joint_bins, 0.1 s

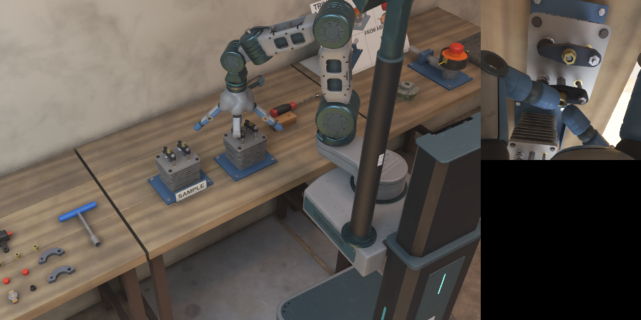R joints -14 -32 -1 124 1 56 -104, 428 245 952, 0 -1 -100, -86 52 -1, 10, tips 0 -14 127, 124 0 139, 0 15 127, -124 0 139. Torso joints 568. Base. Camera -764 876 2018, 66 -35 -66, -49 -87 -2

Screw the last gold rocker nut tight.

134 119 130 126 128 128 87 1 128 130 128 128 128 128 128 126 128 128 128 128 128 128 128 128
